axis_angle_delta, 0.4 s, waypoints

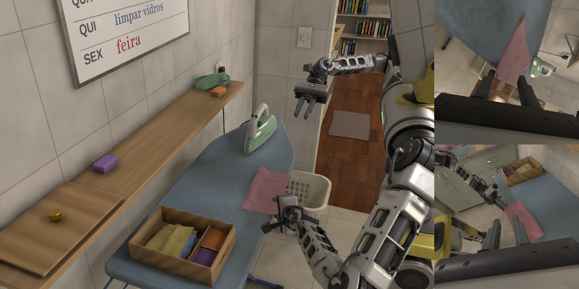R 339 -190 1132, 20 82 -54, 97 -23 0, 24. L 362 38 899, 46 -75 -47, 25 -40 88, 44. Base. Camera 236 941 1653, 30 -81 -50, -94 -33 -2

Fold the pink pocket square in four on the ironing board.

right position: 0.0 0.0 0.0; rotation: -0.43 0.26 0.86 0.1
left position: 0.1 0.1 0.2; rotation: 0.41 -0.14 0.90 0.1
